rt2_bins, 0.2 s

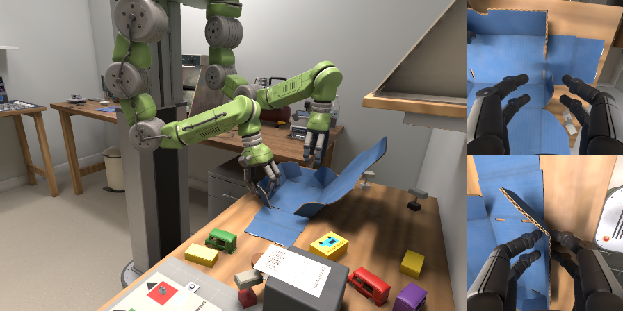R 427 -69 811, 34 2 -94, -94 -5 -34, 9, tips 19 -12 147, 18 13 147, -18 15 147, -18 -15 146. L 516 111 894, 1 1 -100, -6 100 1, 50, tips 19 33 147, 18 -33 146, -18 -33 146, -18 33 146. Base. Camera 732 -762 1199, -49 80 -34, 85 53 3

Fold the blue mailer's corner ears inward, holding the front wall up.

0 130 128 126 126 136 128 255 128 131 128 128 125 128 128 125 128 128 130 128 128 128 128 128 128 128 153 128 128 128 128 128 128 128 128 128 128 128 128 128 128 128
